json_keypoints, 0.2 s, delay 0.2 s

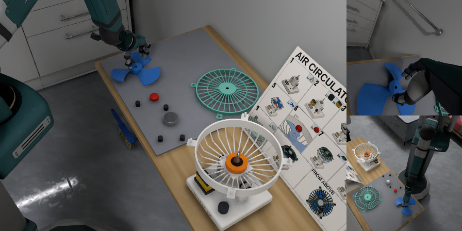R 605 -13 61, 4 5 -100, 99 -12 3, 53, tips 15 13 124, 21 81 126, 4 81 126. Base. Camera -249 -594 926, 59 30 -75, 45 -89 -1
{"arm": {"points": [600.9, -18.9, 180.4, 568.8, -9.0, 59.5, 641.6, -17.9, 61.7], "thumb": [14.8, 12.7, 124.1], "index": [21.3, 81.1, 125.7], "middle": [4.3, 81.1, 125.6]}, "base": [0.0, 0.0, 0.000]}

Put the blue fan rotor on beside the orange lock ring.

{"arm": {"points": [600.3, -20.0, 177.0, 568.9, -8.1, 56.1, 641.5, -18.2, 58.5], "thumb": [14.9, 12.8, 124.2], "index": [21.3, 80.9, 124.9], "middle": [4.3, 81.2, 125.5]}, "base": [-0.1, 0.0, 0.000]}
